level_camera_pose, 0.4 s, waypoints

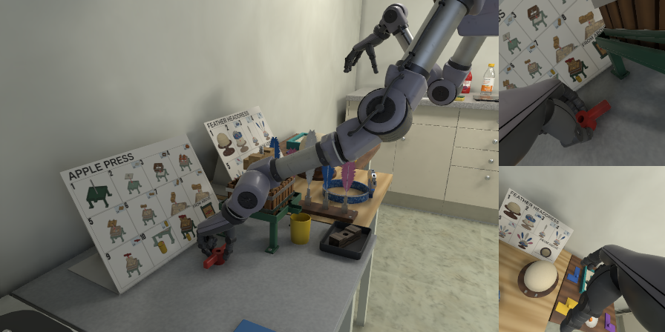R 432 104 1473, 0 100 0, -79 0 62, 96, tips 15 -12 123, 26 105 124, 5 106 125, -16 106 122, -40 102 103. L -82 508 820, -1 100 0, 87 0 -50, 26, tips 15 -26 125, 22 -67 126, 5 -67 126, -11 -40 66, -27 -38 59. Base. Camera 1314, 0 32 95, 100 1 0
R608526618500600500421500562096t500500500i500500500m500500500r500500500l500500500 L480627455499600500587500450026t500500500i500500500m500500500r500500500l500500500 B500500500

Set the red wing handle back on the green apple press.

L480625455500600500587500450008t503469487i499518494m500515493r500500496l500500497
